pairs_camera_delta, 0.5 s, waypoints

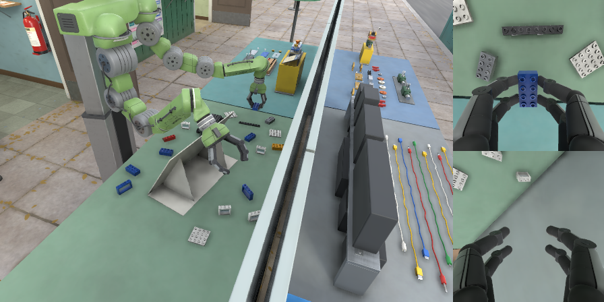R 26 43 932, 56 82 7, 80 -56 22, 60, tips 18 -38 146, 18 38 147, -18 38 147, -18 -38 147. L 177 -274 1682, -5 79 61, -95 -23 22, 24, tips 19 19 146, 18 -22 146, -18 -20 146, -18 20 145. Base. Camera 880, 5 -79 -61

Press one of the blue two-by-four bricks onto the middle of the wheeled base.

R: position x=-1 y=+0 z=+0 grip=-1 thumb thumb_x=+0 thumb_y=+0 thumb_z=+0 index index_x=+0 index_y=+0 index_z=+0 middle middle_x=+0 middle_y=+0 middle_z=+0 ring ring_x=+0 ring_y=+0 ring_z=+0 | L: position x=-87 y=+24 z=-43 rotation rx=-1.6 ry=+23.9 rz=+18.5 grip=-15 thumb thumb_x=+0 thumb_y=-32 thumb_z=-17 index index_x=+0 index_y=+45 index_z=-28 middle middle_x=+0 middle_y=+45 middle_z=-29 ring ring_x=+0 ring_y=-43 ring_z=-26 | base forward=+0 left=+0 turn_left=+0.0
